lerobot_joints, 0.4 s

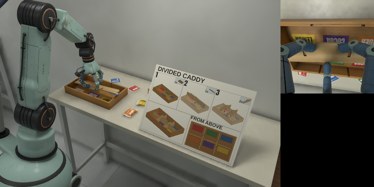R joints -16 -1 122 -15 51 -39, 341 60 910, 2 -14 -99, 44 89 -12, 48, tips 0 -33 135, 28 16 133, -27 16 133. Torso joints 150. Base. Camera -459 -827 1647, 67 50 -55, 60 -80 1
{"j1.pos": -15.9, "j2.pos": -1.3, "j3.pos": 121.6, "j4.pos": -14.6, "j5.pos": 50.6, "j6.pos": -39.1, "grip.pos": 34, "thumb_x.pos": 0.0, "thumb_y.pos": -33.0, "thumb_z.pos": 134.6, "index_x.pos": 27.6, "index_y.pos": 16.0, "index_z.pos": 133.3, "middle_x.pos": -26.9, "middle_y.pos": 15.6, "middle_z.pos": 133.5, "t1.pos": 149.7, "forward.pos": 0.0, "left.pos": 0.0, "turn_left.pos": 0.0}

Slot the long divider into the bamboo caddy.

{"j1.pos": -16.0, "j2.pos": -2.5, "j3.pos": 120.6, "j4.pos": -14.1, "j5.pos": 52.8, "j6.pos": -39.7, "grip.pos": 23, "thumb_x.pos": 0.0, "thumb_y.pos": -30.1, "thumb_z.pos": 134.2, "index_x.pos": 23.6, "index_y.pos": 13.5, "index_z.pos": 131.6, "middle_x.pos": -23.8, "middle_y.pos": 13.8, "middle_z.pos": 132.3, "t1.pos": 149.7, "forward.pos": -0.2, "left.pos": 0.1, "turn_left.pos": 0.0}
